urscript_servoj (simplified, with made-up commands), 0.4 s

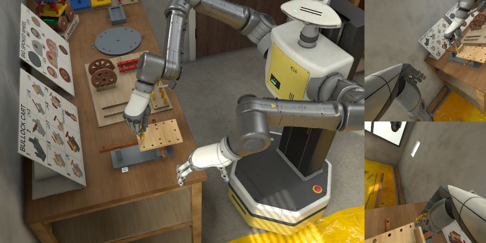R joints 122 42 -111 89 102 -36 40, 751 -4 188, 4 2 -100, 85 53 5, 1, tips 16 37 134, 18 60 136, 7 49 68, -11 47 60. L joints -52 146 70 78 128 -59 -4, 688 321 293, 0 0 -100, -86 52 0, 104, tips 9 10 133, 25 -112 135, 7 -113 135, -11 -113 131. Torso joints 542. Base. Camera 996 826 1174, -29 -60 -74, -88 47 -3
right: servoj([2.1235, 0.7354, -1.9290, 1.5559, 1.7829, -0.6338, 0.7016])
right: rq_move(253)
right: set_thumb([0.016, 0.037, 0.134])
right: set_index([0.018, 0.060, 0.136])
right: set_middle([0.007, 0.049, 0.068])
right: set_ring([-0.011, 0.047, 0.060])
left: servoj([-0.9121, 2.5441, 1.2130, 1.3602, 2.2343, -1.0369, -0.0682])
left: rq_move(0)
left: set_thumb([0.009, 0.010, 0.133])
left: set_index([0.025, -0.112, 0.135])
left: set_middle([0.007, -0.113, 0.135])
left: set_ring([-0.011, -0.113, 0.131])
set_torso([0.542])
set_base([0.000, 0.000, 0.0000])

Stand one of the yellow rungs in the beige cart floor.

right: servoj([2.0998, 0.7259, -1.9836, 1.5966, 1.6943, -0.5569, 0.7873])
right: rq_move(254)
right: set_thumb([0.017, 0.047, 0.131])
right: set_index([0.019, 0.050, 0.132])
left: servoj([-0.9129, 2.5434, 1.2132, 1.3604, 2.2349, -1.0367, -0.0690])
